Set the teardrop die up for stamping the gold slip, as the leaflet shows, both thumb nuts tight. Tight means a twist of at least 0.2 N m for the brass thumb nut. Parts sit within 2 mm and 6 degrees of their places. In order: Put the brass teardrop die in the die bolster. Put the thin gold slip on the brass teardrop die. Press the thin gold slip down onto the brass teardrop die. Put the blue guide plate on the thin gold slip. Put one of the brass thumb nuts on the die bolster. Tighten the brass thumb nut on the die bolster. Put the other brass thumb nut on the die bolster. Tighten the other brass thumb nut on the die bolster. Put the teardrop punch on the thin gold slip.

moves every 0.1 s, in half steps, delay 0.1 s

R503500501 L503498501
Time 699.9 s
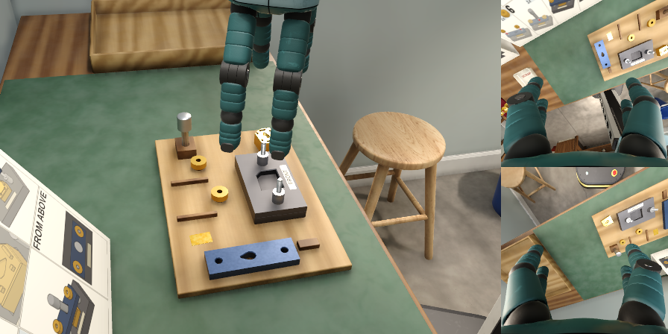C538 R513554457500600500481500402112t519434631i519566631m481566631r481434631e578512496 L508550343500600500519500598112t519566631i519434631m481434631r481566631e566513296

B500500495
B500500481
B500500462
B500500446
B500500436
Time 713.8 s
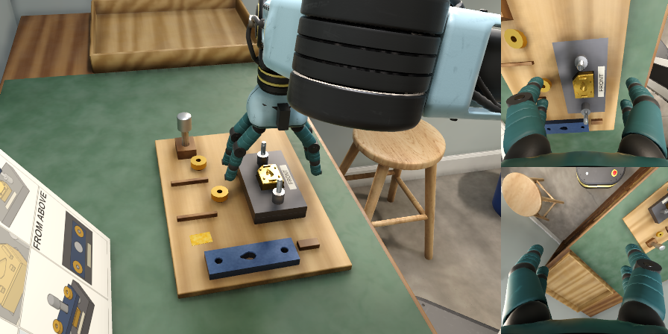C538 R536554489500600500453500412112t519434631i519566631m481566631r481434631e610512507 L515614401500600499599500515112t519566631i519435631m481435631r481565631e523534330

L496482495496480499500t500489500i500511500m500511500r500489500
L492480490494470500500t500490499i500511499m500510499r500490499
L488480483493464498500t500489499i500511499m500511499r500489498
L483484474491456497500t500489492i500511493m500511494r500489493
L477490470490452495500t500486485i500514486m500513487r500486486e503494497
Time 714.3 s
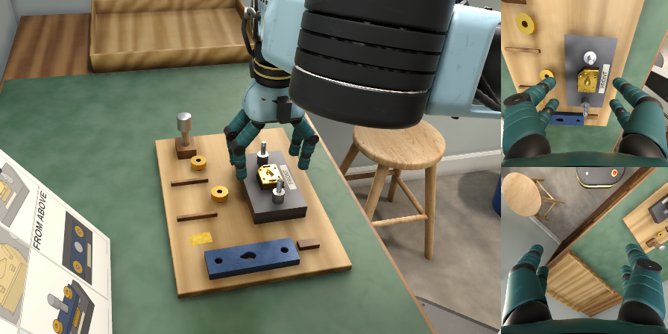C538 R536554489500600500453500412112t519434631i519566631m481566631r481434631e610512507 L513611399501600495595501532075t519545630i519454631m481454631r481546630e523533330

L473496465490446495500t500485483i500516483m500516483r500484483
L471500463489444493500t500488487i500513486m500513485r500487486
L472502461489442493500t500491492i500509490m500510489r500491490e500522487
L472504461489442493500t500492496i500508494m500508493r500492494
L471506459489440493500t500492498i500508497m500509497r500491497
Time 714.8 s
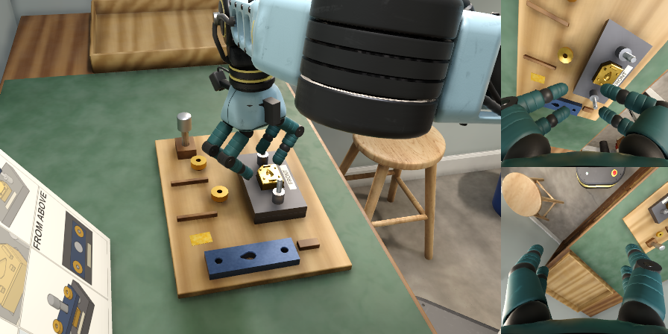C538 R536554489500600500453500412112t519434631i519566631m481566631r481434631e610513507 L508611392509599490576500565036t519525610i519474611m481473611r481526611e524534327

L470506460491440491500t500496500i500505499m500503499r500497499
L470506461492440490500t500497499i500505499m500505499r500495499
L470506461494442489500t500498499i500504498m500503498r500496498
L472506461494442489500t500499500i500502500m500503500r500497500
L471508459494442489500t500498499i500504498m500503498r500497498
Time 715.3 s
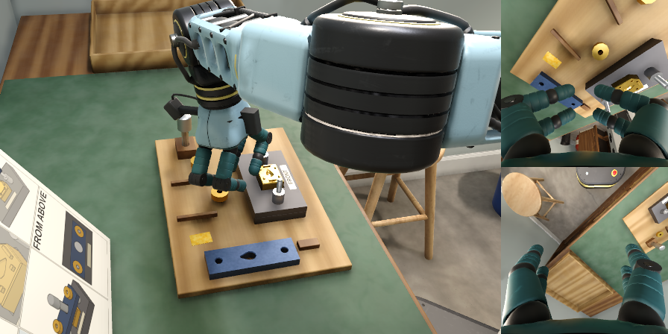C538 R536554489500600500453500412112t519434631i519566631m481566631r481434631e610512507 L502612384520598491543500590021t519518609i519481609m481481608r481518608e525538324

L472512461496442489500t500500501i500500501m500501501r500500501
L475516464496444489500e502510493
L479522469499448490500i500499501e501508496
L484524476499454490500
L487524481499458492500
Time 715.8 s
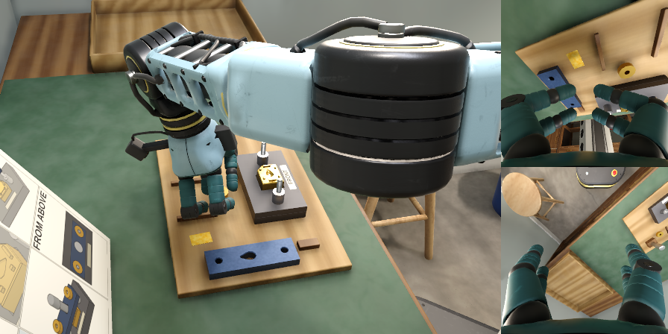C538 R536554489500600500453500412112t519434631i519566631m481566631r481434631e610512507 L496616377530595498506500600020t519518610i519482609m481482609r481518609e526540321

L492524488500466494500
L497522491501472496500
L499522496499482498500
L501520497500490500500
L502518499
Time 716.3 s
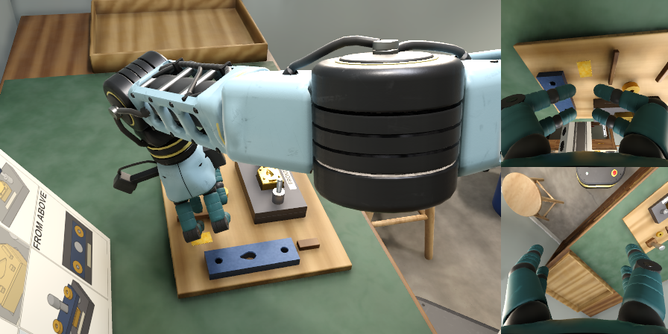C538 R536554489500600500453500412112t519434631i519566631m481566631r481434631e610512507 L495620375534594505485500599020t519518610i519482609m481482609r481518609e526542320

hold
hold
L503500501500500500500
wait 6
L503508501
L501518502
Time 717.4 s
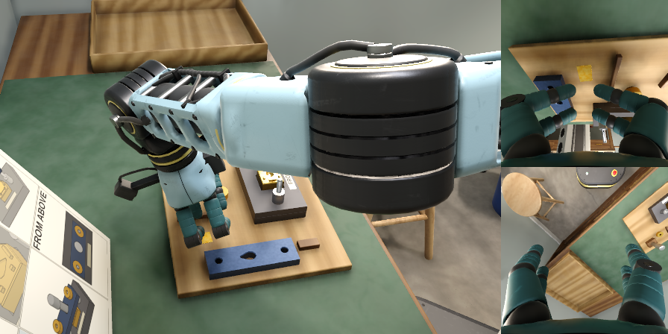C538 R536554489500600500453500412112t519434631i519566631m481566631r481434631e610512507 L495623375534594505484500599020t519518610i519482609m481482609r481518609e526543321

L501524502
L503526501
hold
hold
L502502499
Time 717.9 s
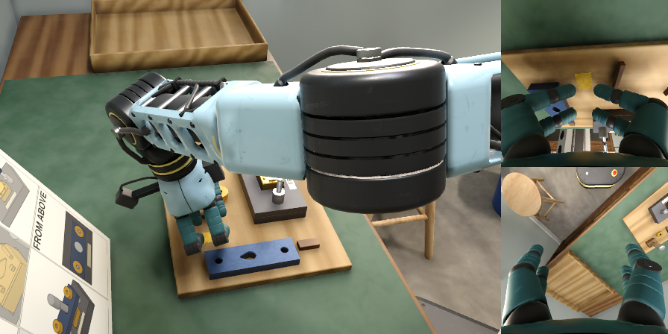C538 R536554489500600500453500412112t519434631i519566631m481566631r481434631e610512507 L495627375534594505484500599020t519518610i519482609m481482609r481518609e525545322

hold
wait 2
L502500499
L502506499
L503510501
L503512501
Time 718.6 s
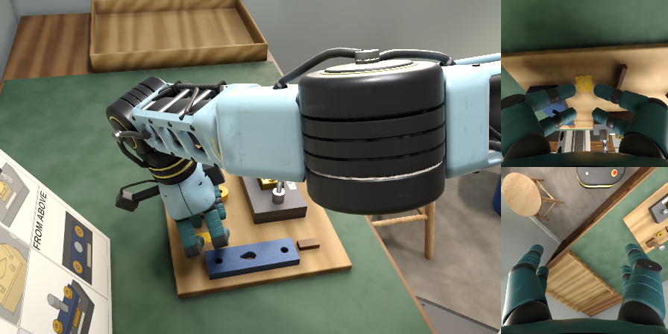C538 R536554489500600500453500412112t519434631i519566631m481566631r481434631e610512507 L494628375534594505484500599020t519518610i519482609m481482609r481518609e525545322

L503512501
L504512499
L502498499
hold
hold
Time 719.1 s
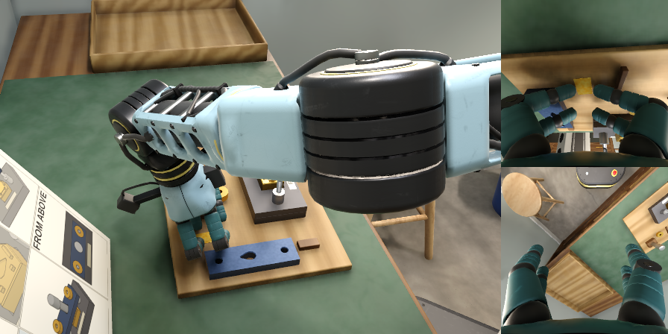C538 R536554489500600500453500412112t519434631i519566631m481566631r481434631e610512507 L495629375534594505484500599020t519518609i519482609m481482609r481518609e525545322

hold
Lt500501500
hold
Lt500495500i500505500m500505500r500495500
hold
L504500499t500495500i500505500m500505500r500495500
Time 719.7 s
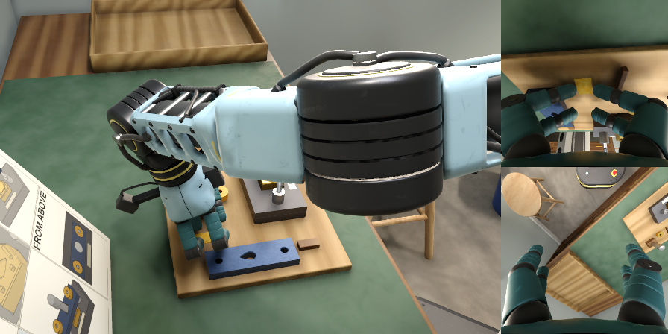C538 R536554489500600500453500412112t519434631i519566631m481566631r481434631e610512507 L494629375534594505484500599016t519516609i519484609m481484609r481516609e525545322

L504504499t500495500i500505500m500505500r500495500
Lt500495500i500505500m500505500r500495500
L503506501t500500499i500501500m500505500r500495500
Lt500500499m500505500r500495500
Lm500505500r500495500
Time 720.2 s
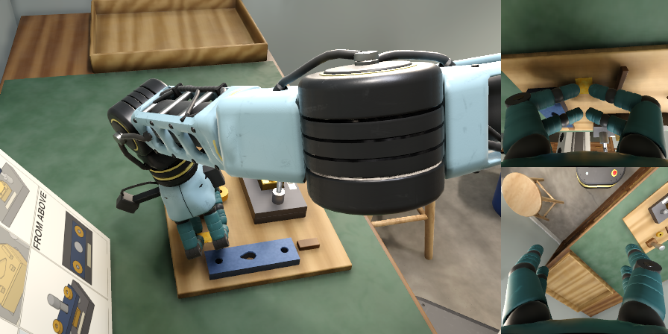C538 R536554489500600500453500412112t519434631i519566631m481566631r481434631e610512507 L494629375534594505484500599010t519513609i519487609m481491609r481509609e525545322

Lt500498499i500503498m500501498r500499498
L502506499t500496499i500505498m500502497r500498497
hold
Lt500497499
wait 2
L503484501499506498500
L505468503499514498500
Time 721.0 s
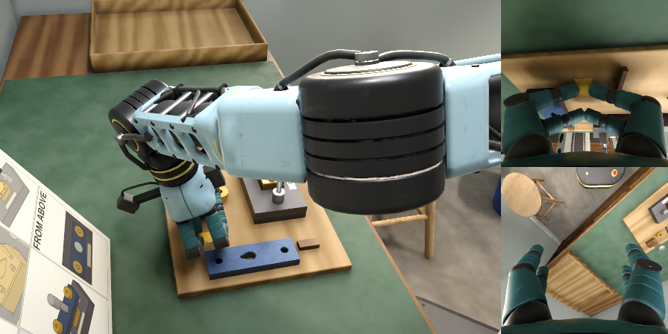C538 R536554489500600500453500412112t519434631i519566631m481566631r481434631e609512507 L494629375533594505484500599010t519512609i519486609m481494608r481507608e525546322

L511456509500532500500
L518452515500550500500t500498499i500503498m500502498r500498498
L525458523500560500500t500497501i500503501m500502501r500497501
L522470520499548498500t500496501i500503502
Lt500496501i500503502
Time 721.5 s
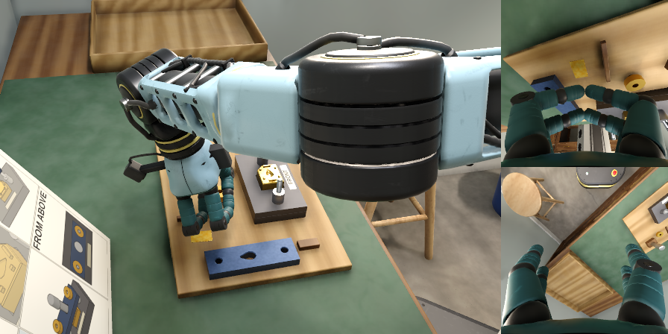C538 R536554489500600500453500412112t519434631i519566631m481566631r481434631e610512507 L497621378534594496510500599000t519508608i519493608m481493609r481506609e524543324

L506494504t500499500i500501500m500502499r500498499
Lt500498499i500503498m500505497r500496497
hold
L502498499501496502500t500499499i500502499m500504498
L497496497501482504500t500503500i500498500m500499499r500501499
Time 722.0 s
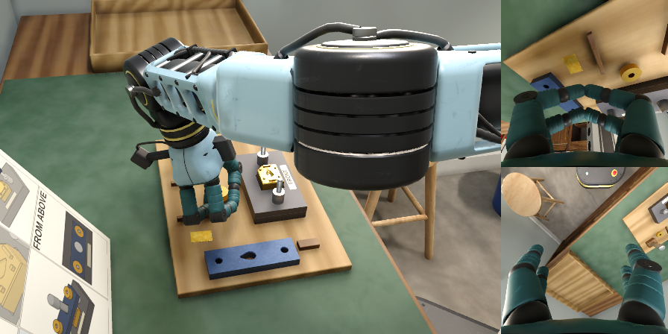C538 R536554489500600500453500412112t519434631i519566631m481566631r481434631e610512507 L498620379534594493518500598000t519506609i519494609m481494610r481506610e524543325

L493496492501466508500t500509500i500492500m500491499r500509499
L487500487502452512500t500510500i500489500m500488499r500512499
L487506485501448515500t500508500
L490514489499456511500m500495500
L494518494501470508500r500502500
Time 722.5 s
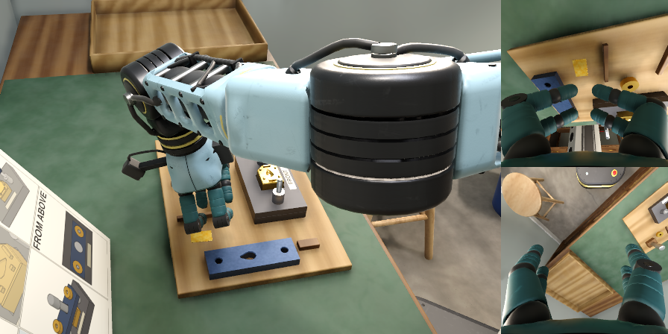C538 R536554489500600500453500412112t519434631i519566631m481566631r481434631e610512507 L495621377528596502493500600018t519517609i519484609m481483609r481517609e526543321

L499514498
L502508499501494502500
hold
hold
L502498499
hold
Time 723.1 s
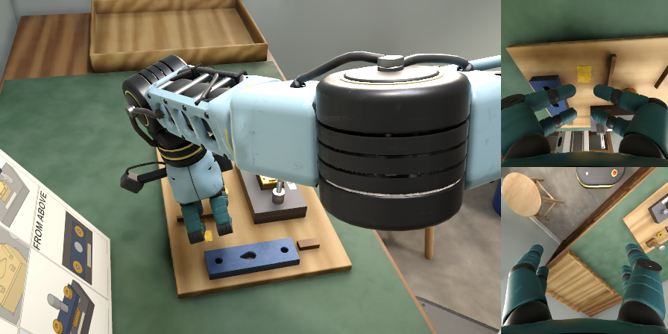C538 R536554489500600500453500412112t519434631i519566631m481566631r481434631e610512507 L495623376526596505483500599020t519518609i519482609m481482609r481518609e527544318

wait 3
L502508499
L500518500
L500526500
L500526500
L503520501
hold
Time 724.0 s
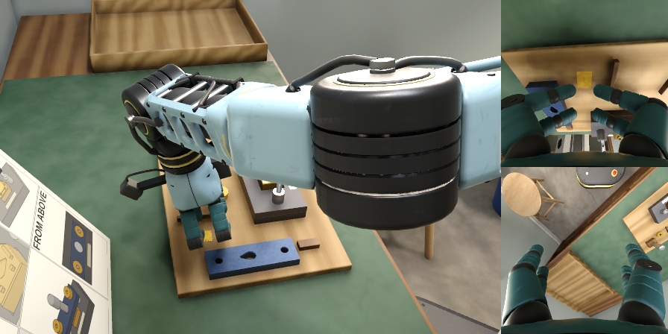C538 R536554489500600500453500412112t519434631i519566631m481566631r481434631e610512507 L494626376526596505483500599020t519518609i519482609m481482609r481518609e527545319

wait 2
L502498499
hold
L502500499
L502506499
L503510501
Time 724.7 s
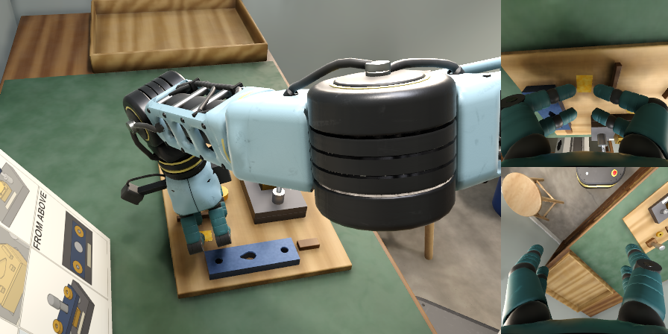C538 R536554489500600500453500412112t519434631i519566631m481566631r481434631e610512507 L494628376526596505483500599020t519518609i519482609m481482609r481518609e526546320

L503512501
L503512501
L502512499
L502498499
Lt500501501
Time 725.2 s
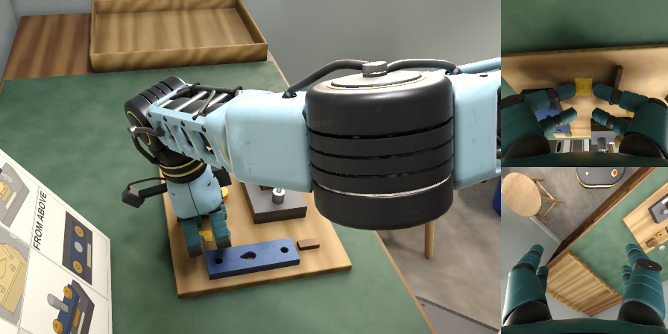C538 R536554489500600500453500412112t519434631i519566631m481566631r481434631e610512507 L494630377525597505483500599019t519517608i519482608m481482609r481518609e526546320

hold
Li500499501
Lt500501501
hold
Lt500495500i500505500m500505500r500495500
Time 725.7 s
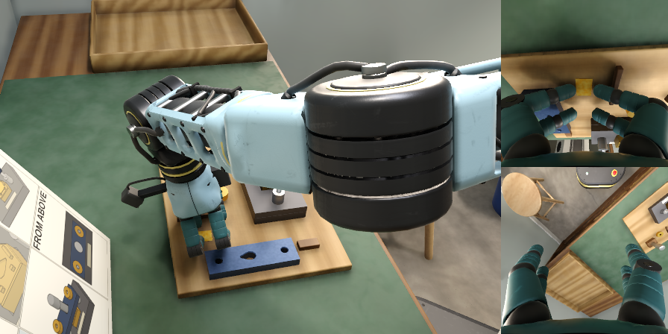C538 R536554489500600500453500412112t519434631i519566631m481566631r481434631e610512507 L494629376526597505483500599020t519518609i519482609m481482609r481518609e526546320

L504502499
L504504499t500495500i500505500m500505500r500495500
L502506499t500495500i500505500m500505500r500495500
L502508499t500495500i500505500m500505500r500495500
Lt500501500i500500501m500505500r500495500
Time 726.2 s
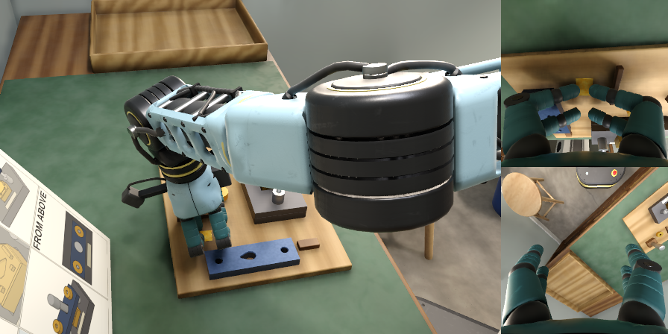C538 R536554489500600500453500412112t519434631i519566631m481566631r481434631e610512507 L494629376526597505483500599010t519512609i519487609m481488609r481512609e526546320

L504508499t500501500m500505500r500495500
L502506499m500505500r500495500
Lt500498500i500502500m500501499r500499499
L502506499t500497499i500504498m500502497r500498497
hold
hold
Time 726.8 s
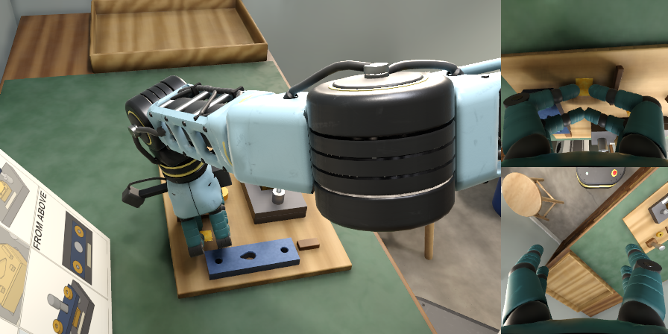C538 R536554489500600500453500412112t519434631i519566631m481566631r481434631e609512507 L494630377525597505483500599010t519512608i519486608m481494608r481507608e526546320

L502496499
L502494499
L502486499
L504478501500504500500i500504498m500501499r500499499
L508468504500518500500t500498499i500503499m500500499r500501500
L511460509500538500500
